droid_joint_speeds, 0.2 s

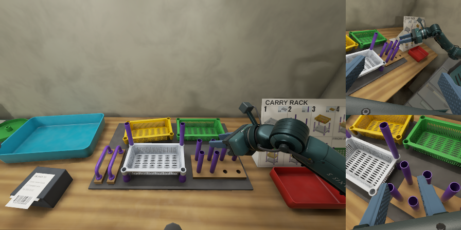R joints 32 53 -34 128 -125 64 15, 468 -153 988, 57 48 -67, 64 -77 0, 42. L joints -13 40 72 142 -48 89 -6, 236 273 1182, 49 -83 -25, -81 -55 23, 110. Torso joints 408. Base. Head 0 36. Camera 117 0 1352, 81 0 -59, 0 -100 0

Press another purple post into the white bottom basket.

[-0.78, 0.63, 0.25, 0.20, 0.05, -0.69, -0.13, 0.62, 0.00, 0.00, -0.01, -0.01, -0.01, 0.00, 0.00, 0.00, 0.000, 0.000, 0.000, 0.00, 0.00, 0.00]
